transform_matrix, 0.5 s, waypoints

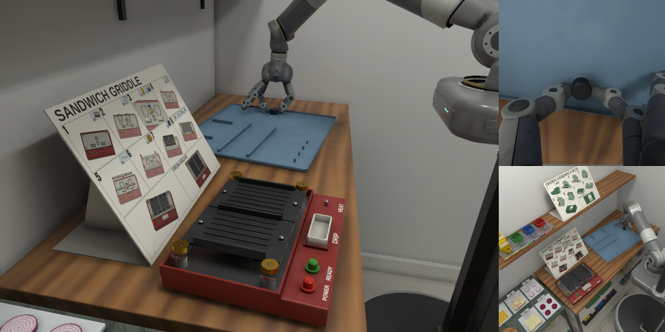R 627 -421 890, 3 0 -100, 100 6 3, 25, tips 0 -26 175, 30 109 169, 0 23 177, -30 114 165. Base. Camera 403 980 1301, 20 -89 -42, -97 -23 3
matrix: -0.061 0.998 0.033 0.627 0.998 0.061 0.002 -0.421 0.000 0.033 -0.999 0.890; gripper: 0.025; thumb: 0.000 -0.026 0.175; index: 0.030 0.109 0.169; middle: 0.000 0.023 0.177; ring: -0.030 0.114 0.165
base: 0.000 0.000 0.000

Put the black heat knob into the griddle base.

matrix: -0.060 0.998 0.035 0.627 0.998 0.060 0.003 -0.420 0.001 0.035 -0.999 0.900; gripper: 0.010; thumb: 0.000 -0.013 0.171; index: 0.030 0.103 0.173; middle: 0.000 0.002 0.170; ring: -0.030 0.098 0.175
